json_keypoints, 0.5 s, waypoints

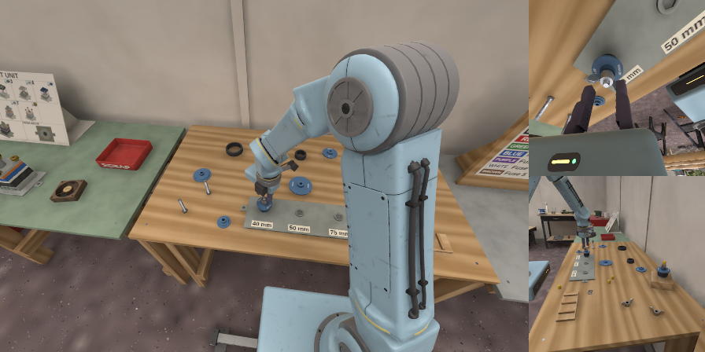R 413 230 95, -1 0 -100, -56 -83 0, 32. Base. Camera 17 194 652, 65 8 -76, 12 -99 0
{"arm": {"points": [413.1, 230.4, 215.1, 427.1, 252.0, 95.1, 398.0, 208.8, 95.2]}, "base": [0.0, 0.0, 0.000]}

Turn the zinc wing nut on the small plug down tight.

{"arm": {"points": [412.0, 230.9, 205.1, 427.9, 251.3, 85.1, 394.9, 211.1, 85.1]}, "base": [0.0, -0.2, 0.000]}
